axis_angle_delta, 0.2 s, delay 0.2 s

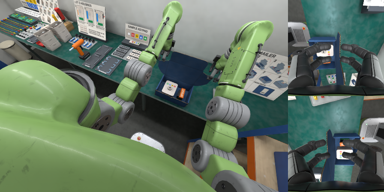R 621 -159 262, 6 -1 -100, -100 0 -6, 38, tips 19 -30 132, 18 23 131, -18 23 131, -18 -23 131. L 636 163 262, 7 0 -100, 100 0 7, 22, tips 18 18 131, 18 -19 130, -18 -19 130, -18 19 131. Base. Camera 93 29 722, 41 22 -88, 46 -89 0

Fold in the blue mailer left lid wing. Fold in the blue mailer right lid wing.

right position: 1.5 0.2 0.0; rotation: 0.44 -0.76 0.47 1.1; gripper: 2.4; thumb: 0.0 1.0 -0.1; index: 0.0 -0.4 0.0; middle: 0.0 -0.4 0.0; ring: 0.0 0.4 0.0
left position: -0.1 0.1 0.1; rotation: -0.14 -0.99 -0.05 0.4; gripper: 2.2; thumb: 0.0 0.0 0.0; index: 0.0 0.0 0.0; middle: 0.0 0.0 0.0; ring: 0.0 0.0 0.0
base: 0.0 0.0 0.0
